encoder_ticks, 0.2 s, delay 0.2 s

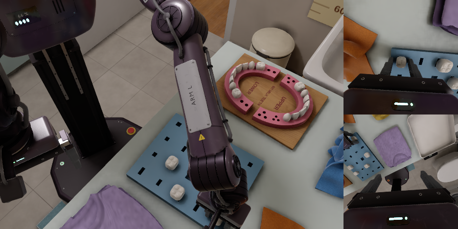R joints 134 21 -123 93 -74 40 155, 488 -133 332, 1 1 -100, 1 -100 -1, 110. L joints 83 4 -126 28 -64 28 -120, 633 166 38, 0 0 -100, -90 -45 0, 42. Torso joints 786. Base. Camera 788 -42 831, -50 27 -82, 49 87 -1
3576,2286,646,3110,1206,2501,3815,110,2994,2093,615,2372,1321,2370,680,42,786,0,0,2048

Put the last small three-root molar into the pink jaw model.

3577,2288,646,3111,1206,2501,3815,110,2998,2102,624,2390,1323,2355,683,2,786,0,0,2048
